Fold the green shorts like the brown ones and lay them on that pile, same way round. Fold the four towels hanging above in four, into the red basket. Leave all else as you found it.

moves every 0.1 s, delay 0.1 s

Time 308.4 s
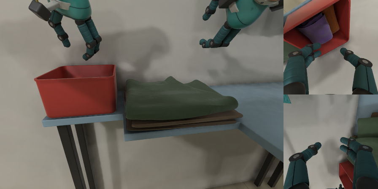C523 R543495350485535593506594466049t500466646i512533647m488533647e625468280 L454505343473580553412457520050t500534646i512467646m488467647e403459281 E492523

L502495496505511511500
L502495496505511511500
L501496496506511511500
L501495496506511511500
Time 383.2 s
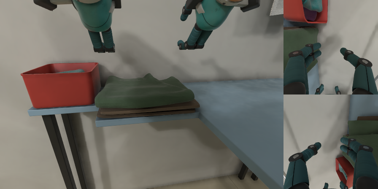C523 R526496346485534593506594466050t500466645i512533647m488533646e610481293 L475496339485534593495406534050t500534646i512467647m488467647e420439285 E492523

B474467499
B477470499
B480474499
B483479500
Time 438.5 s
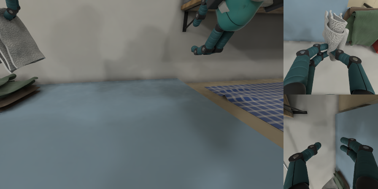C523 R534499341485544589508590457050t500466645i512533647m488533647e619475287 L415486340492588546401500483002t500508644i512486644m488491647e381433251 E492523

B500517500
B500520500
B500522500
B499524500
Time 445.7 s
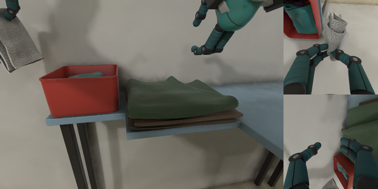C523 R534499341485544589508590457050t500466645i512533647m488533647e618475287 L415486340492588546401500483002t500508644i512486644m488491647e381433251 E492523

hold
hold
hold
hold
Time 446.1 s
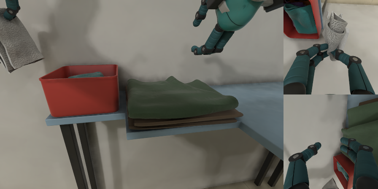C523 R534499341485544589508590457050t500466645i512533647m488533647e618475287 L415486340492588546401500483002t500508644i512486644m488491647e381433251 E492523

hold
hold
hold
hold
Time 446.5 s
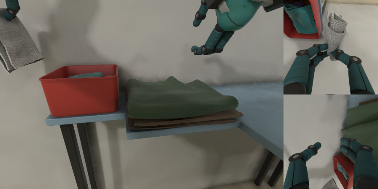C523 R534499341485544589508590457050t500466645i512533647m488533647e618475287 L415486340492588546401500483002t500508644i512486644m488491647e381433251 E492523

hold
L500504501
L500507502499500500500
L500509502
L501510503499500500500
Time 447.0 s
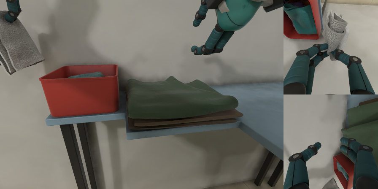C523 R534499341485544589508590457050t500466645i512533647m488533647e618475287 L414488340492589545401500483002t500508644i512486644m488491647e381434252 E492523

L501511503499500500500
L501512504498500500500
L501512504
L502513504499500499500
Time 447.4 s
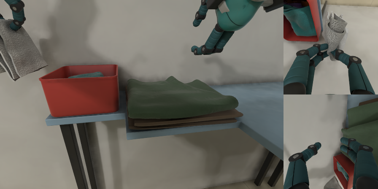C523 R534499341485544589508590457050t500466645i512533647m488533647e618475287 L415492342492590543401499483002t500508644i512486644m488491647e381435254 E492523

L502514505498500500500
L503514505
L505514506497500501500
L507515507497500501500
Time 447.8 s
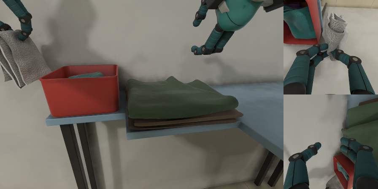C523 R534499341485544589508590457050t500466645i512533647m488533647e618475287 L416499344492591541401499483002t500508644i512486644m488491647e384438258 E492523

L509514507497500501500
L510512505497500502500
L513510504497500502500e513498513
L514509505498500502500
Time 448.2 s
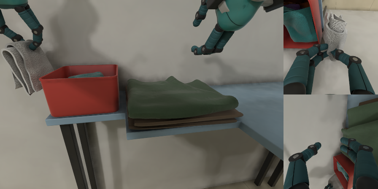C523 R534499341485544589508590457050t500466645i512533647m488533647e618475287 L420505346490593536401496484002t500508644i512486644m488491647e388439264 E492523

L516507504498500501500
L517507503498500501500
L518506504498500501500
L518506504498500502500
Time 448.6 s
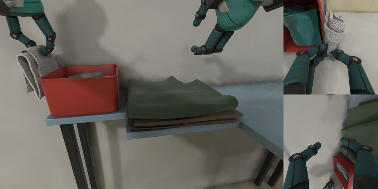C523 R534499341485544589508590457050t500466645i512533647m488533647e618475287 L427508348488594533402493484002t500508644i512486644m488491647e394440270 E492523

L517506503
L517506503498500501500
L516505503
L515505503499500500500
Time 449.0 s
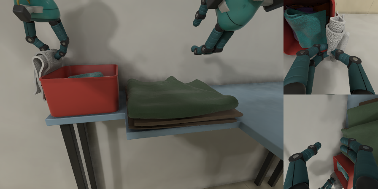C523 R534499341485544589508590457050t500466645i512533647m488533647e618475287 L434510350486594531402491484002t500508644i512486644m488491647e400441275 E492523

L514505502499500500500
L514505502499500501500
L513504502499500501500
L513503502499500500500
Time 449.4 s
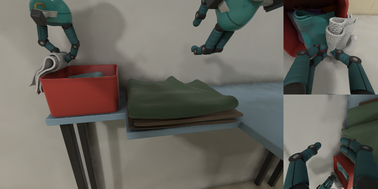C523 R534499341485544589508590457050t500466645i512533647m488533647e618475287 L440512351486594529402490484002t500508644i512486644m488491647e404442278 E492523

L512503502499500500500e510499505
L510503502e511499506
L509502502499500500500
L508502501
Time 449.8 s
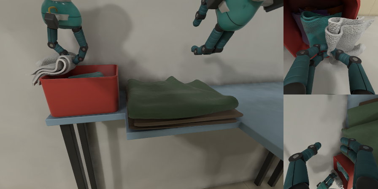C523 R534499341485544589508590457050t500466645i512533647m488533647e618475287 L444514352485595528402490484002t500508644i512486644m488491647e407442280 E492523

hold
hold
L500500500
hold
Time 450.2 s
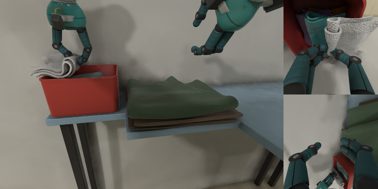C523 R534499341485544589508590457050t500466645i512533647m488533647e618475287 L446514353485595528402490484002t500508644i512486644m488491647e409443281 E492523

hold
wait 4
L502500501
L505500501499499500500
L508501501
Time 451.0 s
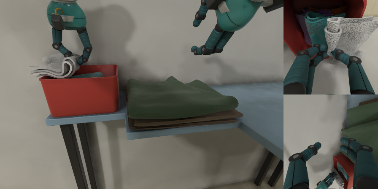C523 R534499341485544589508590457050t500466645i512533647m488533647e618475287 L447514353486595528402490484002t500508644i512486644m488491647e409443281 E492523

L509501501499500500500
L509501501
L509501501499500499500
L510502501
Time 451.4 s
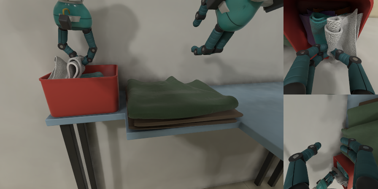C523 R534499341485544589508590457050t500466645i512533647m488533647e618475287 L450514353486595526402490484002t500508644i512486644m488491647e412443283 E492523

L511502502499500499500
L512501502
L512502502499499499500
L512503502498499498500
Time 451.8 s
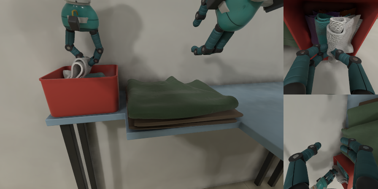C523 R534499341485544589508590457050t500466645i512533647m488533647e618475287 L455515354487596525402491484002t500508644i512486644m488491647e416445285 E492523

L513504502498500498500
L513504502499500498500
L512505502499500497500e508502503
L510506501499500497500
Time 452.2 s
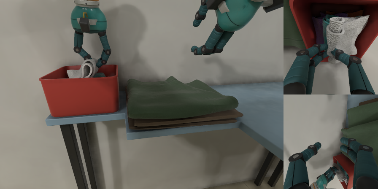C523 R534499341485544589508590457050t500466645i512533647m488533647e618475287 L461517355490597522402494483002t500508644i512486644m488491647e420447287 E492523

L508506501499500497500
L506508501498500497500
L504507501498500497500
L503507500498500497500
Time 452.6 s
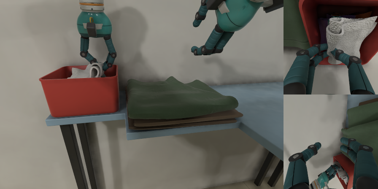C523 R534499341485544589508590457050t500466645i512533647m488533647e618475287 L464520356494598521401497483002t500508644i512486644m488491647e422449288 E492523

L502508500498500497500
L502508500498500498500
L501506500499500498500
hold
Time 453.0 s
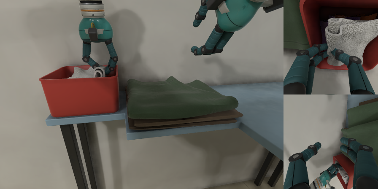C523 R534499341485544589508590457050t500466645i512533647m488533647e618475287 L465523356498598518401501484002t500508644i512486644m488491647e422452289 E492523

L500502500
hold
hold
hold
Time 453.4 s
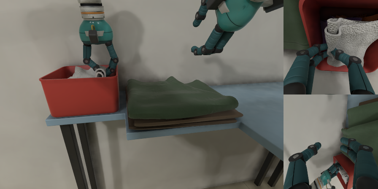C523 R534499341485544589508590457050t500466645i512533647m488533647e618475287 L465524356499598518401502484002t500508644i512486644m488491647e422453289 E492523

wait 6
L499499499t500478487i500512495m500523488
L498498499499500499500t500492495i500504499m500509495
Lt500509501i500495502m500493499
L499499500500500499500t500515501i500492502m500487499
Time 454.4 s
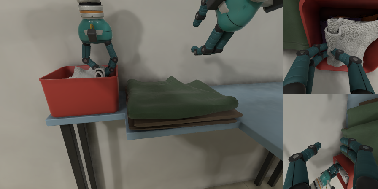C523 R534499341485544589508590457050t500466645i512533647m488533647e618475287 L465524355499599517401502484004t500509644i512486645m488490647e421452288 E492523

Lt500516502i500492502m500486499
L500500500m500490500
Lt500504500i500498500m500496500
Lm500500501
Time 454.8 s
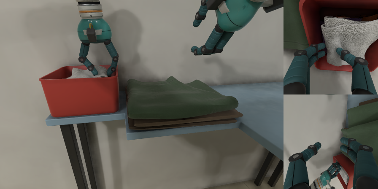C523 R534499341485544589508590457050t500466645i512533647m488533647e618475287 L465523355500598517401503484030t500524645i512478647m488477646e421452288 E492523

Lt500499500m500501500
Lm500501500
hold
Lt500500501
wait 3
L501496500501500500500
L501492499502500501500
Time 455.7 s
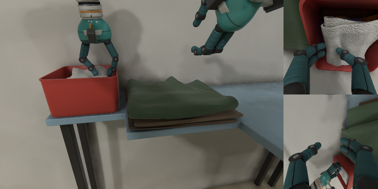C523 R534499341485544589508590457050t500466645i512533647m488533647e618475287 L465523355500598517401503484028t500523646i512478646m488478647e421452288 E492523

L501489499503500501500
L501488499503500501500
L500485498504500501500
L499484497505500502500
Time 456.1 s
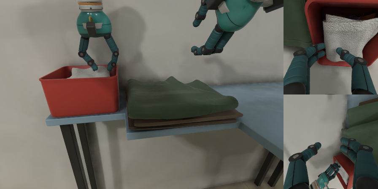C523 R534499341485544589508590457050t500466645i512533647m488533647e618475287 L465517355498597523401502484028t500523646i512478646m488478647e419448287 E492523

L498484495505500502500e494484494
L497485494504500502500
L495485494504500502500
L495487494503500501500
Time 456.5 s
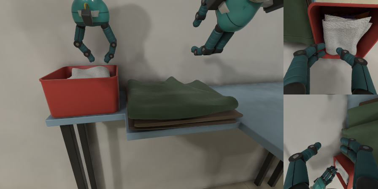C523 R534500341485544589508590457050t500466645i512533647m488533647e618475287 L464511353495595529401500484028t500523646i512478646m488478647e416442284 E492523

L495487494503500500500
L496489493502500500500
L496491494502500500500
L496493495
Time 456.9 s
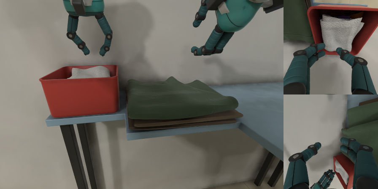C523 R534500341485544589508590457050t500466645i512533647m488533647e618475287 L462507350495594533401500484028t500523646i512478646m488478647e413440282 E492523

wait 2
L500500500
hold
L500499499t500504499i500496500m500496500
L501497497501500501500t500512499i500488500m500488500
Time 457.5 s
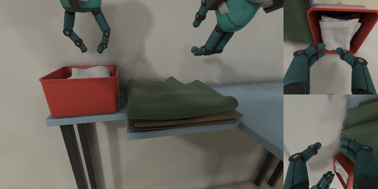C523 R534500341485544589508590457050t500466645i512533647m488533647e618475287 L461505349495594533401501484029t500523646i512478646m488478647e411438281 E492523

L502495494502500501500t500520500i500480500m500480500
L503493490503500500500t500517500
L503492488503500500500i500489500
L504491487503500501500e497490494
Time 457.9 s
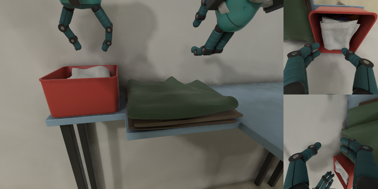C523 R534500341485544589508590457050t500466645i512533647m488533647e618475287 L462503346494593537401500484065t500542646i512460646m488460647e409436279 E492523

L504491487504500501500e499488494
L504491487504500501500
L504491488503500500500
L503493490502500500500
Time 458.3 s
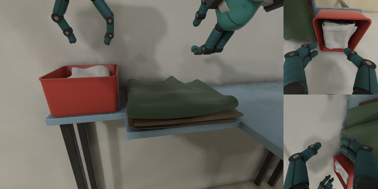C523 R534499341485544589508590457050t500466645i512533647m488533647e618475287 L464499341493591541401500484069t500544645i512457646m488458647e408432277 E492523

L502494492502500500500
L502497495
hold
hold
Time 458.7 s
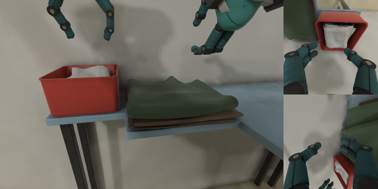C523 R534499341485544589508590457050t500466645i512533647m488533647e618475287 L465496338493590544401500484070t500544645i512457646m488458647e407430275 E492523

hold
B496500500
B484500500
B469500500
B455500500
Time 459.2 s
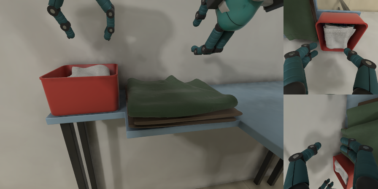C523 R534500341485544588508590457050t500466645i512533647m488533647e618475286 L465497338493590543401500484070t500544645i512457646m488458647e408430274 E492523

B447500499
B446500499
B451500499
B462500500
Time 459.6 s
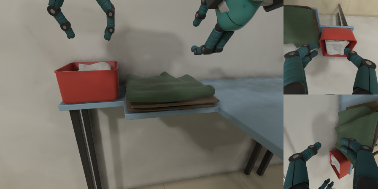C523 R534499341485543589508590457050t500466645i512533647m488533647e618475287 L465496338493590544401500484070t500544645i512457646m488458647e407430276 E492523

B478500500
hold
hold
L499502504
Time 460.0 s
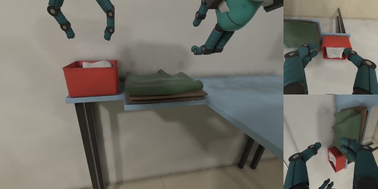C523 R534499341485543589508590457050t500466645i512533647m488533647e618475287 L465496338493590544401500484070t500544645i512457646m488458647e407430276 E492523

hold
hold
hold
hold
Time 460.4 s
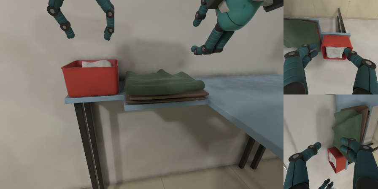C523 R534499341485544589508590457050t500466645i512533647m488533647e618475287 L465496338493590544401500484070t500544645i512457646m488458647e407430275 E492523

hold
hold
hold
hold
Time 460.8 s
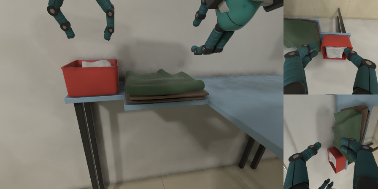C523 R534499341485544589508590457050t500466645i512533647m488533647e618475287 L465496338493590544401500484070t500544645i512457646m488458647e407430275 E492523

hold
hold
hold
hold
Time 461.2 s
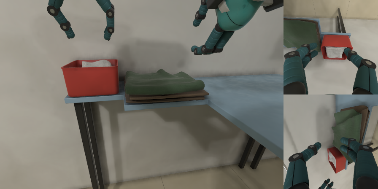C523 R534499341485544589508590457050t500466645i512533647m488533647e618475287 L465496338493590544401500484070t500544645i512457646m488458647e407430275 E492523

hold
hold
hold
hold
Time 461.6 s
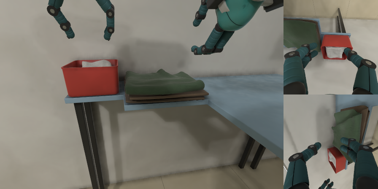C523 R534499341485544589508590457050t500466645i512533647m488533647e618475287 L465496338493590544401500484070t500544645i512457646m488458647e407430275 E492523

done
